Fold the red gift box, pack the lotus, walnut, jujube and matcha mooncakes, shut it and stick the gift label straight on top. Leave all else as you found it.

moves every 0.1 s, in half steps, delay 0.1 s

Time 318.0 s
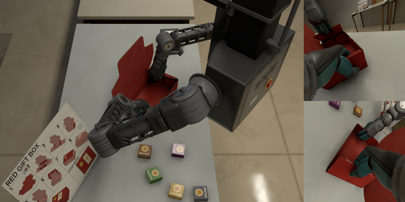C551 R514826558516588545450547427002t514531626i519546622m506551615r488552617e599767585 L494849509523597493441508420003t521461622i522442624m504444623r487445620e460760417

R520538537514500494500
R514534529510500495500t505534486i500497498
hold
hold
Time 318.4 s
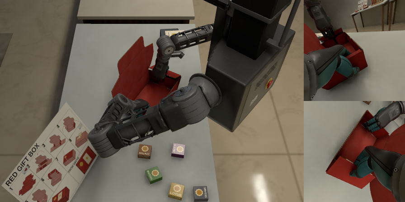C551 R517831564520582554453556432002t514531626i519546622m506551615r487552617e600767586 L494849509523597493441508420003t520461622i522442624m504444623r487445620e460760417

hold
Rt501506498i500498499m500497498r501496498 Lt501478490m500505497r501502499
Rt500499500i500499500m500499500r500499500
Rt500499500i500502500m500502500r500502500
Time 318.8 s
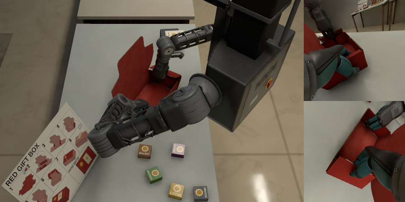C551 R518833565521581555453558433004t514529626i519546622m507551615r487552617e600767585 L494849509523597493441508420003t520461622i522442624m504444622r488445620e460760417

Rt500498500i500505501m500505501r499505501
Rt500492499i500512502m501510504r499512502
Rt501480497i500529503m501522507r499524504
Rt501470496i501535503m500536509r500530504
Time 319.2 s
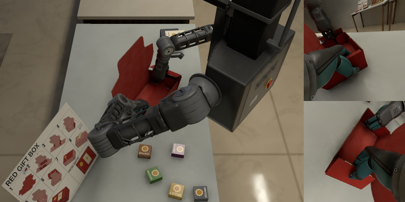C551 R517833565520581555453557433020t514521626i519555623m507559618r486561619e600768585 L494849509523597493441508420003t520461622i522442624m503444622r488445620e460760417

Rt501474496i501526502m500528506r501523502
R503502500t502483496i501516500m498515502r501514500
Rt503493498m497503500
Rt503500499i501504499r501503500
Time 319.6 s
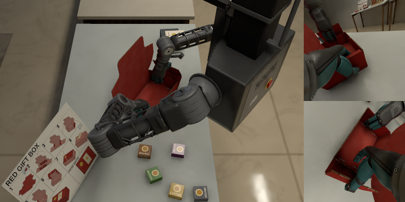C551 R517833565520581554453557433081t515492622i520586626m507590626r487588622e600768585 L494849509523597493441508420003t520461622i522442624m503444622r488445620e460760417

Rt502504501
R506492511490500505500t500506501e519488512
R518478530471500514500t499508501e556474525
R527466547455500521500t498506501 Lt502476490i498518493m501508497
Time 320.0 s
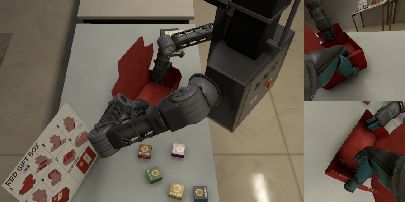C551 R518832566518585550451552430080t518495622i521590625m504591625r488591622e602767586 L494849509523597493441508420003t520461622i522442624m503444622r488445620e460760417

R529464551449500526500t498506502
R527460550447500527500t498505502
R526454549450500527500t499503502
R521442539460500523500
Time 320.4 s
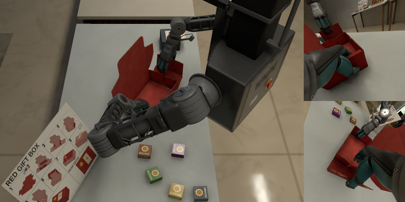C551 R522826574504598520445519418074t515502624i521590625m504591625r488591622e619760591 L494848509523597493441508420003t521461623i524443625m504444623r488446620e460760417

R514432524472500515500
R515446519479500508500
R525480526480498506500
R541510541482498505500
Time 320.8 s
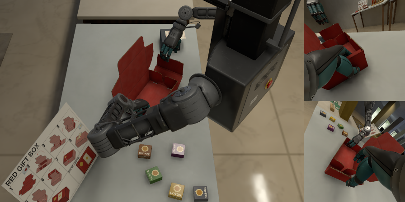C551 R526812581491599495444491418073t515503625i521590625m504591625r488591622e628756591 L494848510523597493441508420003t521461623i524443625m504445623r488446620e460760417

R557522556482498505500
R565524563482498505500
R560524559483496503500
R543518542489498500500
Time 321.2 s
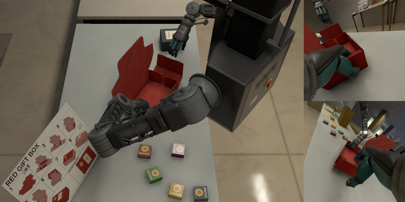C551 R537817592487597482446478419072t515503625i521590625m504591625r488591622e634755590 L494848510523597493441508420003t521461623i524443625m504445623r488446620e460760417

R520508519494500500500
hold
hold
hold
hold
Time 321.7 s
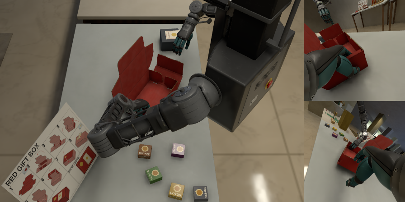C551 R541818596486597478447474420072t515503625i521590625m504591625r488591622e635756590 L494848510523597493441508420003t521461623i524443625m504445623r488446620e460760417

hold
R500502497
hold
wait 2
R512502492500502500500
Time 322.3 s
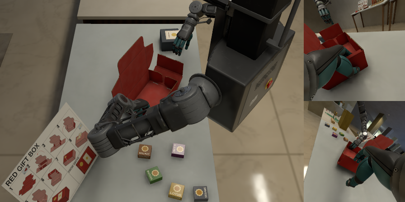C551 R541818596486597478447474419072t515503625i521590625m504591625r488591622e634756590 L494848510523597493441508420003t521461623i524443625m504445623r488446620e460760417

R522508488500506500500
R519530491497510500500e521494495
R510554498494510500500 Li496518492m501508496r500501500
R501564501492510500500
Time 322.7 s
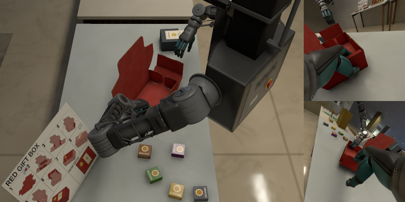C551 R544823594485596478443473423072t515503625i521590625m504591625r488591622e638755589 L494848510523597493441508420003t522461623i524443625m504445623r488446620e460760417

R500558497492508500500
R489534479
R479510458
R471486443500500500500
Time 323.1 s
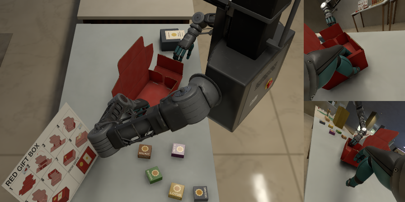C551 R542832591484595474439470426072t515503625i521590625m504591625r488591622e635760587 L494848510523597493441508420003t522461623i525443625m505445623r488446620e460760417

R469472439
R467472436e502494504
R464480433e494498503
R465492432
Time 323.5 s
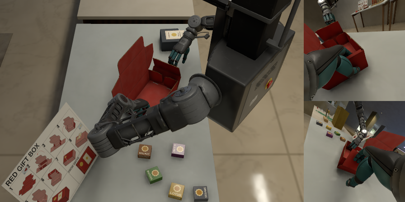C551 R535827578484595474439470427072t515503625i521590625m504590625r488591622e636760587 L494848510523597493441508420003t522461623i525443625m505445623r488446620e460760417

R466502433
R468512440i500502501 Li494519491m500508495r500502500
R473520450
R482524461
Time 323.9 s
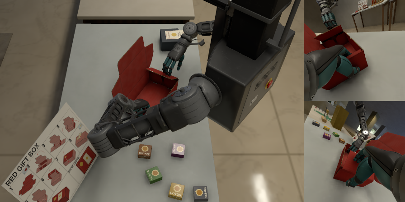C551 R528828565484595474439470427073t515503625i521591626m504590625r488591622e633763586 L494848509523597493441508420002t521461623i519443624m504445622r488446621e460760417

R486528471 Lt501475489i503520491r500503499
R491534481
R492538485m500501500
R497526492i500499499
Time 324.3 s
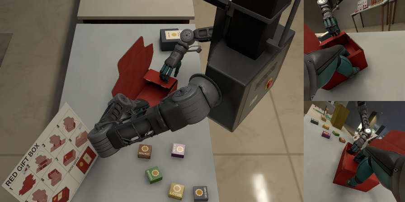C551 R525834559484595474439469427073t515503625i521591626m504590625r488591622e629768584 L494848509523597493440508420002t521461623i518443624m504445622r488446621e460760417

hold
hold
hold
R493514493499480504500
